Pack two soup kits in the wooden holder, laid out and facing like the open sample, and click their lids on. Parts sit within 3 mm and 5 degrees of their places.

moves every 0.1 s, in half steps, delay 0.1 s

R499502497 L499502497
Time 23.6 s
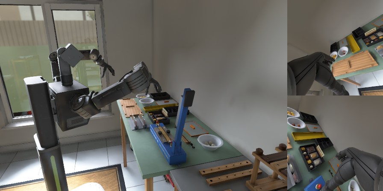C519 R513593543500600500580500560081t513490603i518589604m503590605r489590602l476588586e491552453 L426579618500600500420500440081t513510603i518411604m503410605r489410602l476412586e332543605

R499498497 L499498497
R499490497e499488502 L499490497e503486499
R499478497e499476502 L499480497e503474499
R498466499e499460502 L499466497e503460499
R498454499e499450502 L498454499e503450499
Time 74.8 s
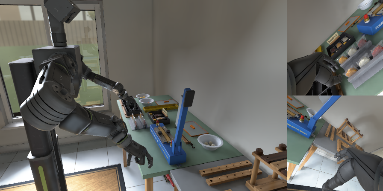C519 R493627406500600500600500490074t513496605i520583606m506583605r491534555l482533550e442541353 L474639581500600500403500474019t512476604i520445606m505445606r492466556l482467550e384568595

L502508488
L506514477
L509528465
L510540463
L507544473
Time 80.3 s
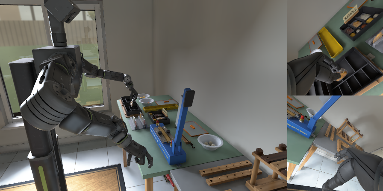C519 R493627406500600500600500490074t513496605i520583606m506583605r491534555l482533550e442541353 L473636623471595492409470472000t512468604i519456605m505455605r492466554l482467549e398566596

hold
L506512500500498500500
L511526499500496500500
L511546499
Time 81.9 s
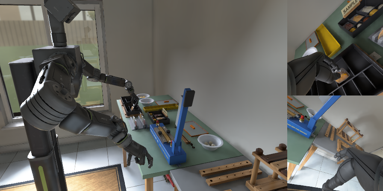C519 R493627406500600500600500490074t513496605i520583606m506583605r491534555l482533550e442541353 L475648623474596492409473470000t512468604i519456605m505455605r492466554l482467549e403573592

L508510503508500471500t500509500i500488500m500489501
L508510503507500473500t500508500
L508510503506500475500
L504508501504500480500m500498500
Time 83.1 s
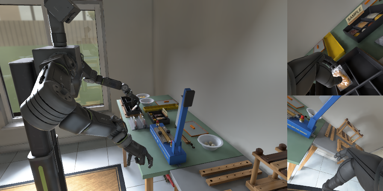C519 R493627406500600500600500490074t513496605i520583606m506583605r491534555l482533550e442541353 L479650624497600498405496469022t512478604i520444605m505443605r492466555l482467550e397575591

L497470501501500498500
L483462501501504496500
L470460503502508494500
L461468502504510495500
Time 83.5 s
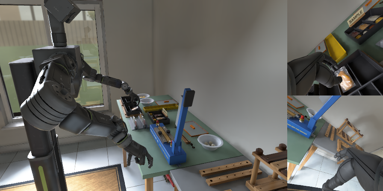C519 R493627406500600500600500490074t513496605i520583606m506583605r491534555l482533550e442541353 L479645625498600499405497469022t512478604i520444605m505443605r492466555l482467550e395572593

L464476501
L475488500501506498500
hold
hold
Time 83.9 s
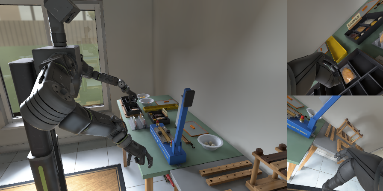C519 R493627406500600500600500490074t513496605i520583606m506583605r491534555l482533550e442541353 L474641625500600500404500474022t512478604i520444605m505443605r492466555l482467550e388566596

hold
hold
hold
hold
hold
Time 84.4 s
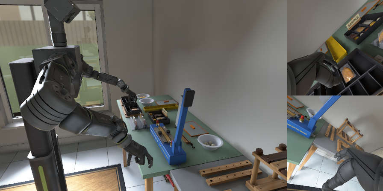C519 R493627406500600500600500490074t513496605i520583606m506583605r491534555l482533550e442541353 L473641625500600500403500475022t512478604i520444605m505443605r492466555l482467550e388566596

hold
L504512499501500498500
L511524499501500496500
L520542498
L526556498502500494500
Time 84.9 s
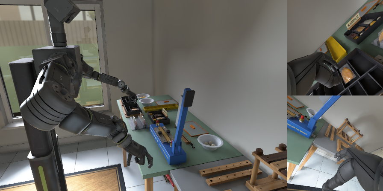C519 R493627406500600500600500490074t513496605i520583606m506583605r491534555l482533550e442541353 L474643625501600500403501475022t512478604i520444605m505443605r492466555l482467550e388567596

L522564497
L516566497503500497500
L507554498
L503540499
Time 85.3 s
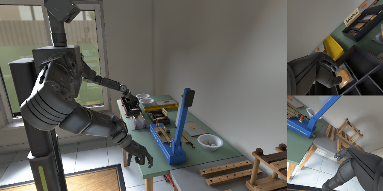C519 R493627406500600500600500490074t513496605i520583606m506583605r491534555l482533550e442541353 L478652625503600501403503475022t512478604i520444605m505444605r492466555l482467550e394575591

L500524500
hold
L498512499t501501500
L496510499m500496500
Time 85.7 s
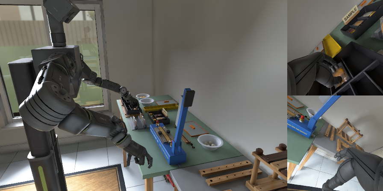C519 R493627406500600500600500490074t513496605i520583606m506583605r491534555l482533550e442541353 L478655624504600502403504474020t512477604i520444605m505446605r492466555l482467550e397578589

L495510496m500496501
L493508496t501502501m500495501
L491508495
L491506495497498501500m500495501
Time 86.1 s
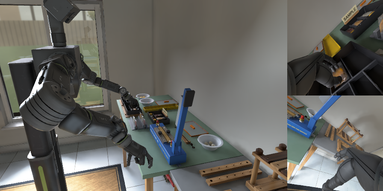C519 R493627406500600500600500490074t513496605i520583606m506583605r491534555l482533550e442541353 L477656624504600502403504474020t512477604i520443605m505445605r492466555l482467550e396578589

hold
L496502499
L498494499t501501500
L498484499i501500500
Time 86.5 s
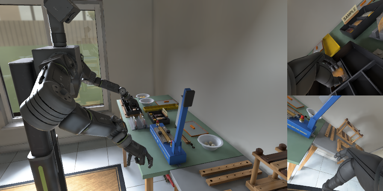C519 R493627406500600500600500490074t513496605i520583606m506583605r491534555l482533550e442541353 L476656623504600501404504473023t513479605i520443605m505442605r492466555l482467550e395577590

L498466499t500500499m501499500
L496448501t499499500m500501500
L490436505501502503500m500502500
L485434508501502504500i499500500m500503500
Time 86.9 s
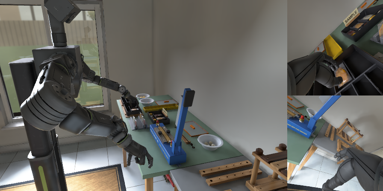C519 R493627406500600500600500490074t513496605i520583606m506583605r491534555l482533550e442541353 L476650623503600501404503473024t513479605i521443605m505441606r492466555l482467550e392575592

L482444509
L483458507499500504500
L488476504
hold
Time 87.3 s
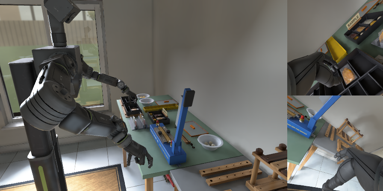C519 R493627406500600500600500490074t513496605i520583606m506583605r491534555l482533550e442541353 L474641625501600501403501474022t512478605i520443605m506444606r492466555l482467550e388568595

hold
L498500499
hold
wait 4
L503512499500502500500
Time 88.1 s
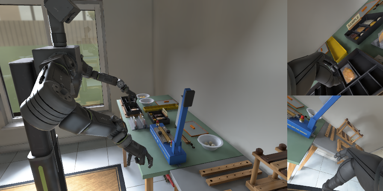C519 R493627406500600500600500490074t513496605i520583606m506583605r491534555l482533550e442541353 L473640625501600501403501474022t512478605i520443605m506444606r492466555l482467550e387566596

L509526499
L516544497499502497500
L521558494499502496500
L521566494
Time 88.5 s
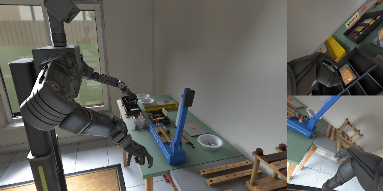C519 R493627406500600500600500490074t513496605i520583606m506583605r491534555l482533550e442541353 L475645625501600500403501475022t512478605i520443605m506444606r492466555l482467550e389569595

L515566494
L507554498
L501542498
hold
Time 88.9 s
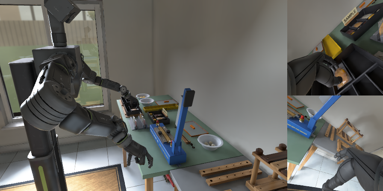C519 R493627406500600500600500490074t513496605i520583606m506583605r491534555l482533550e442541353 L477654624502600500403502475022t512478605i520443605m506444605r492466555l482467550e395576590

Lm500499500
L498508499m500498500
L496506499500498500500m500497500
L494506498
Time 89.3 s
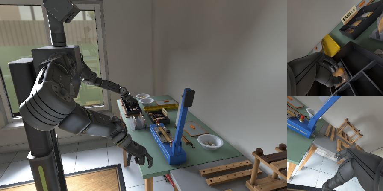C519 R493627406500600500600500490074t513496605i520583606m506583605r491534555l482533550e442541353 L477656624503600501403503475021t512477605i520443605m505445605r492466555l482467550e396578589

L492506497t501501499m500496500
L494504500499498502500
Li501501500
L498496499m500498501
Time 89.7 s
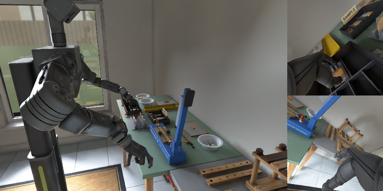C519 R493627406500600500600500490074t513496605i520583606m506583605r491534555l482533550e442541353 L476656623503600501403503474022t513478604i520443605m505443605r492466555l482467550e395578589

L498484499t500498500i500501500m499500500
L497466501t500496500i499502500m500501500r500500498l501500498
L497448501
L492436506499500502500t500502501i500499500r500500501l500500501
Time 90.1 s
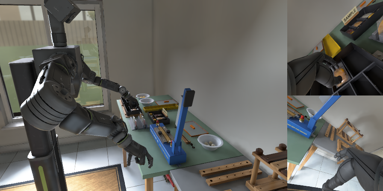C519 R493627406500600500600500490074t513496605i520583606m506583605r491534555l482533550e442541353 L476653623502600500404502474019t513476604i520445605m505443605r492466554l482467549e394576590

L485434506499502504500l500500501
L480444508
L483458507499502504500t500501500
L488476504e491468516
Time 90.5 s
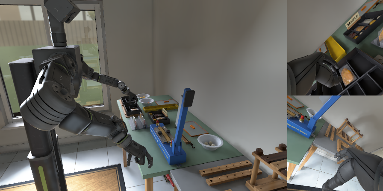C519 R493627406500600500600500490074t513496605i520583606m506583605r491534555l482533550e442541353 L474643624501600500403501475022t513478605i520443605m505444605r492467556l482467550e389570594

hold
hold
hold
hold
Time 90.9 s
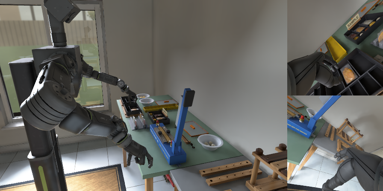C519 R493627406500600500600500490074t513496605i520583606m506583605r491534555l482533550e442541353 L473641625500600500403500475022t513478604i520443605m505444605r492467556l482467550e388566596

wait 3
L501500484t500497500i500501500r500500499
L503500465t500495499i500502500m500501500r500500498l500500499
L504500436t500498500i500501500m500501500r500500499l500501500
L509500410t500501500r500500501l500500501
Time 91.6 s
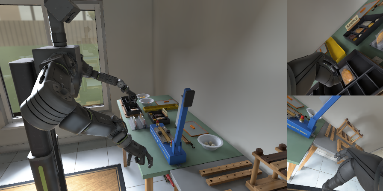C519 R493627406500600500600500490074t513496605i520583606m506583605r491534555l482533550e442541353 L474640622500600500403500475018t513475604i520444605m505444605r492466555l482467549e387566596

L511498386r500500501l500500501
L514498368
L516496358
L516496356
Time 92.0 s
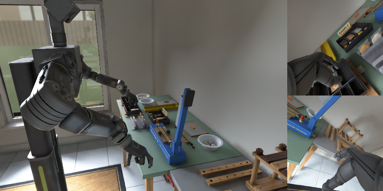C519 R493627406500600500600500490074t513496605i520583606m506583605r491534555l482533550e442541353 L476640604500600500403500475019t513477604i520444605m505445605r492467556l482467550e385567595

L516496356
L516496356
L517498354
L514498355
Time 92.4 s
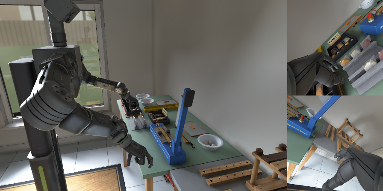C519 R493627406500600500600500490074t513496605i520583606m506583605r491534555l482533550e442541353 L478639581500600500403500475020t513477604i520444605m505445605r492467556l482467550e384576590

L514498368
L511498384
L509498408
L506500432
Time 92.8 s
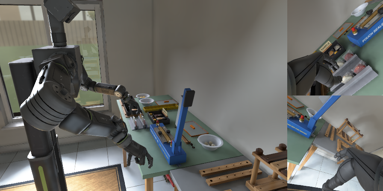C519 R493627406500600500600500490074t513496605i520583606m506583605r491534555l482533550e442541353 L481639560500600500403500475020t513477604i520444605m505445605r492467556l482467550e387586581

L504500461
hold
hold
L498502499
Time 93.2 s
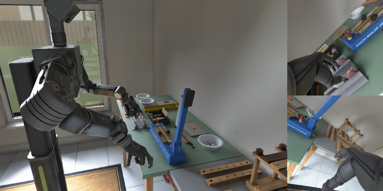C519 R493627406500600500600500490074t513496605i520583606m506583605r491534555l482533550e442541353 L482639553500600500403500475020t513477604i520444605m505445605r492467556l482467550e389591577

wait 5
L499510491
L503518480
L503534472
L505544472
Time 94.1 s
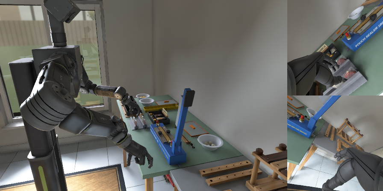C519 R493627406500600500600500490074t513496605i520583606m506583605r491534555l482533550e442541353 L482640552500600500403500475020t513477604i520444605m505445605r492467556l482467550e390591576

L503546480
L499540489
L499526497
L498514499
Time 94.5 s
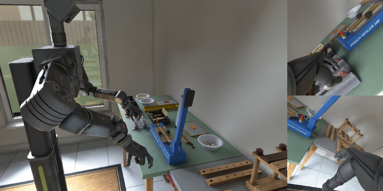C519 R493628406500600500600500490074t513496605i520583606m506583605r491534555l482533550e442541353 L483646548500600500403500475020t513477604i520444605m505445605r492467556l482467550e391595572

hold
hold
L497502501
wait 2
Lt500498500i500503500m500502500
Lt500496500i500505500m500504500
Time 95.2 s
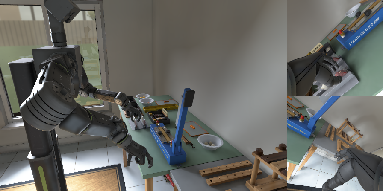C519 R493627406500600500600500490074t513496605i520583606m506583605r491534555l482533550e442541353 L483648548500600500403500475020t513477604i520444605m505445605r492467556l482467550e390595571

Lt500496500i500505500
Lt500496500i500505500m500504500
Lt500496500i500504500m500504500
Lt500496500m500504500
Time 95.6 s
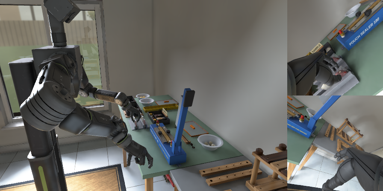C519 R493627406500600500600500490074t513496605i520583606m506583605r491534555l482533550e442541353 L483648548500600500403500475011t513473604i520450605m505449605r492467556l482467550e390595571

Lt500497499i500502499m500501500r500500499l500500499
Lt500496499i499503499m500501500r500500498l500500498
Lm500501499
Lr500500498l501500498
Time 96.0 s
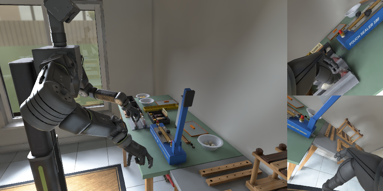C519 R493627406500600500600500490074t513496605i520583606m506583605r491534555l482533550e442541353 L483648548500600500403500475004t513469604i520453605m505451605r492467555l482467549e390595571

Li500502500r500500498
Ll500499498
Lr500499498
Lt500498499m500501500
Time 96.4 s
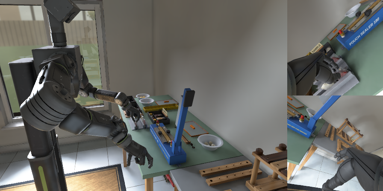C519 R493627406500600500600500490074t513496605i520583606m506583605r491534555l482533550e442541353 L483648548500600500403500475002t513468604i519455605m505452604r492467552l482467547e390595571

hold
L498494499
L498478499e506492515
L499456502e506486521
L497430501e508480528
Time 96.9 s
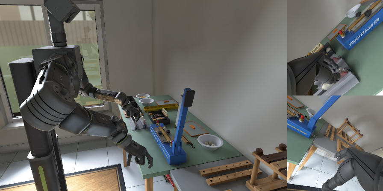C519 R493628406500600500600500490074t513496605i520583606m506583605r491534555l482533550e442541353 L483647548500600500403500475001t513467603i519455605m505453604r492466551l482466546e391595572

L497408508
L495388515499500502500
L493388540499498504500
L487402570499496508500
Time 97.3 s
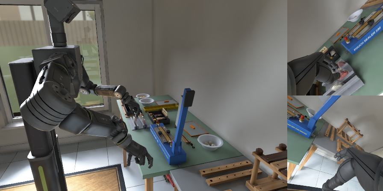C519 R493627406500600500600500490074t513496605i520583606m506583605r491534555l482533550e442541353 L483633549500600500403500475001t513467603i520455605m505453604r492466551l482466546e392591576

L484426600499496510500
L481452620498496512500
L479474632497496514500
L479488639497494514500
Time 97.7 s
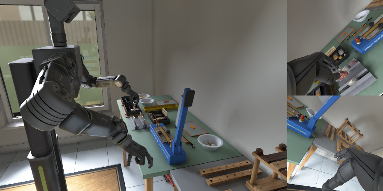C519 R493628406500600500600500490074t513496605i520583606m506583605r491534555l482533550e442541353 L481620562495600499404495473001t513467603i520455605m505453604r492466551l482466546e390582586

L479496640497494514500
L479500640497494514500
L479500640497494514500
L479500639498494512500
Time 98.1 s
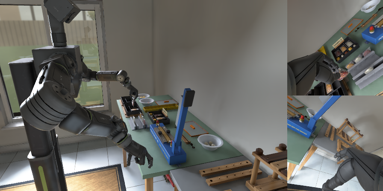C519 R493627406500600500600500490074t513496605i520583606m506583605r491534555l482533550e442541353 L477618584487599497405487470001t513467603i520455605m505453604r492466551l482466546e386571593

L479500639498494512500
L479500639498494512500
L479502640499494515500
L479504639499494515500
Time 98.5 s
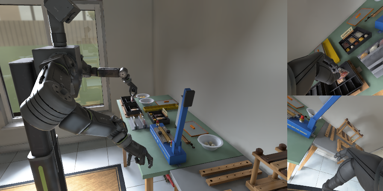C519 R493627406500600500600500490074t513496605i520583606m506583605r491534555l482533550e442541353 L474618607480598495408480468001t513467603i520455605m505453604r492466551l482466546e386565597

L479518632500494513500
L480538622498496512500
L482562599499496510500
L488580568
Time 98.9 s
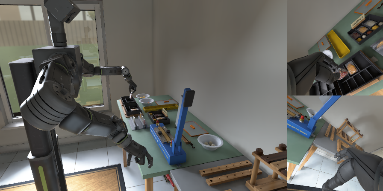C519 R493627406500600500600500490074t513496605i520583606m506583605r491534555l482533550e442541353 L471620628473596493410473465001t513467603i520455605m505453604r492466551l482466546e392565597

L492584537
L497572516
L499552504
hold
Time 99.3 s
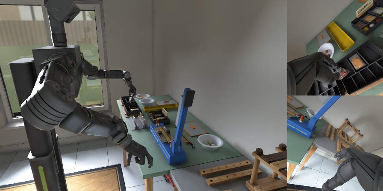C519 R493627406500600500600500490074t513496605i520583606m506583605r491534555l482533550e442541353 L469632638471595491412470464001t513467603i520455605m505453604r492466551l482466546e400570594

L499514497502500501500
L498504499
hold
hold
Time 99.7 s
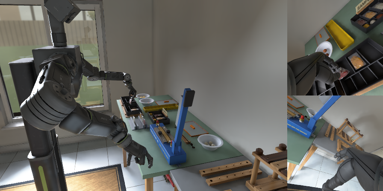C519 R493627406500600500600500490074t513496605i520583606m506583605r491534555l482533550e442541353 L469636638470595492412470464001t513467603i520455605m505453604r492466551l482466546e402571593

hold
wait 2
L499502497502506501500
L497506497504510501500
L496512494506518502500
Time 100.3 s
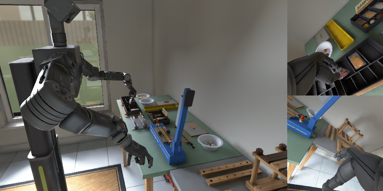C519 R493627406500600500600500490074t513496605i520583606m506583605r491534555l482533550e442541353 L469636638470595493411470465001t513467603i520455605m505453604r492466551l482466546e402571593

L496522492506522502500
L496542492504518501500
L497558495
L499560497502504501500
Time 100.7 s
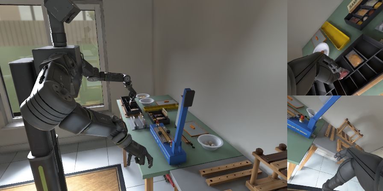C519 R493627406500600500600500490074t513496605i520583606m506583605r491534555l482533550e442541353 L469640637469595499409469473001t513467603i520455605m505453604r492466551l482466546e402572592

L500550500
L500532500501500496500
L502516501502500494500
L502506501502500494500
